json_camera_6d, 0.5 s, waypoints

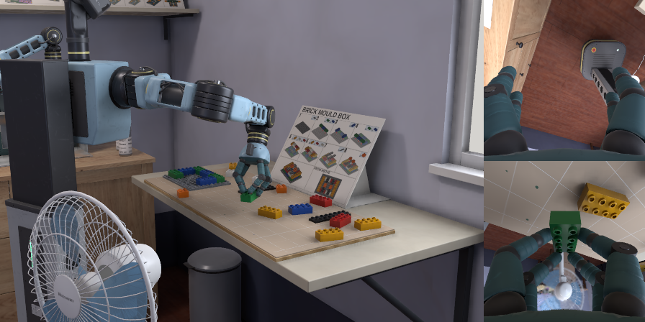R 21 82 1579, -17 96 -21, 91 7 -40, 25, tips 19 -20 130, 19 21 131, -19 12 131, -19 -11 132. L -694 -241 2080, 1 98 22, 83 12 -54, 112, tips 19 66 131, 19 -66 131, -19 -66 131, -19 66 131. Base. Camera 510, -1 -98 -22
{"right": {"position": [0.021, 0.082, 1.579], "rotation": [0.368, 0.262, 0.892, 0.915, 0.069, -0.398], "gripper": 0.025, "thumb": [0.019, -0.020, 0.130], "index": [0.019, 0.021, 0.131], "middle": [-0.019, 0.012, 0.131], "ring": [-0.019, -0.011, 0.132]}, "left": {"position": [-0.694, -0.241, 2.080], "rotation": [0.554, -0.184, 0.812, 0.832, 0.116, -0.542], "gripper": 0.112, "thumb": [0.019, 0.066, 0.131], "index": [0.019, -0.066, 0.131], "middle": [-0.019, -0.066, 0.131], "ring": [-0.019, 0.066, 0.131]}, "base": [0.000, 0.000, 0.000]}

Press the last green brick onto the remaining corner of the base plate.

{"right": {"position": [-0.091, 0.043, 1.755], "rotation": [-0.111, 0.253, 0.961, 0.991, -0.048, 0.127], "gripper": 0.010, "thumb": [0.019, 0.004, 0.119], "index": [0.019, -0.016, 0.110], "middle": [-0.019, -0.025, 0.105], "ring": [-0.019, 0.025, 0.106]}, "left": {"position": [-0.694, -0.241, 2.080], "rotation": [0.554, -0.184, 0.812, 0.833, 0.115, -0.542], "gripper": 0.112, "thumb": [0.019, 0.066, 0.131], "index": [0.019, -0.066, 0.131], "middle": [-0.019, -0.066, 0.131], "ring": [-0.019, 0.066, 0.131]}, "base": [0.000, 0.000, 0.000]}
